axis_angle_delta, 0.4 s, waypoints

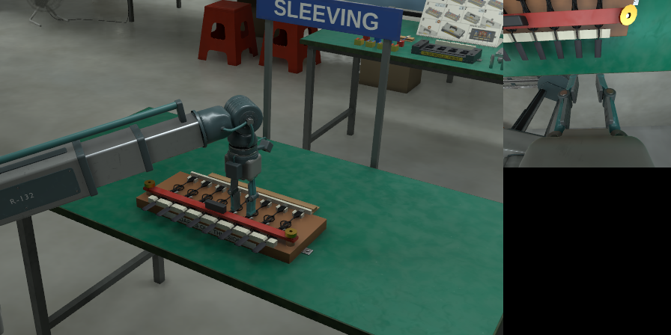R 699 -34 155, 1 0 -100, 54 -84 1, 30. Base. Camera 186 -1218 903, 37 81 -45, 91 -41 1

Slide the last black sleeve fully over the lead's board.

position: -0.4 0.4 1.4; rotation: 0.62 0.79 -0.01 0.2
